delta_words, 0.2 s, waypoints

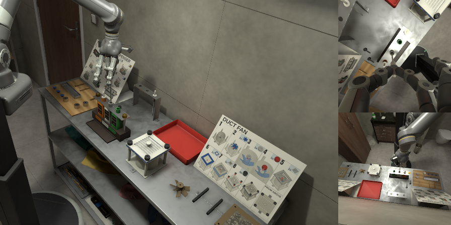R -209 633 1188, -1 100 -6, -22 -6 -97, 2, tips 0 -15 175, 30 95 177, 0 11 178, -30 107 171. Base. Camera 978, 7 57 82, 99 -13 0

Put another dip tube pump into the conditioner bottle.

R down 19 tipaway 0 close 2t500509496i500500500m500485493r500501499 B500500500
